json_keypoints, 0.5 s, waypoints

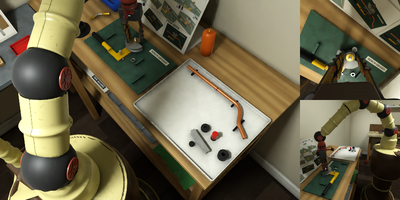R 659 293 64, -1 -1 -100, 44 -90 0, 46. Camera 68 -328 943, 36 35 -86, 61 -79 -7
{"arm": {"points": [660.0, 293.8, 183.6, 644.5, 322.7, 63.6, 673.2, 263.5, 63.6]}}

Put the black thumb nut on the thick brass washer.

{"arm": {"points": [631.1, 215.4, 229.6, 613.1, 242.7, 109.6, 648.4, 187.2, 109.7]}}
